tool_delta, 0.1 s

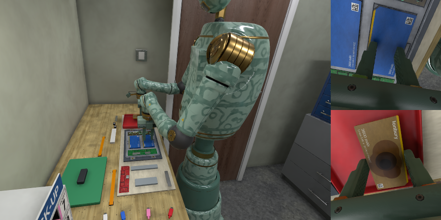R -129 500 1044, 1 100 0, -15 0 99, 55. L -60 508 784, 0 100 0, 98 0 20, 28. Base. Camera 549, 3 40 92, 100 -6 0

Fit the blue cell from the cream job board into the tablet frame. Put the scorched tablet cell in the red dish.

R500500500500500500492 L500501504 B500500500
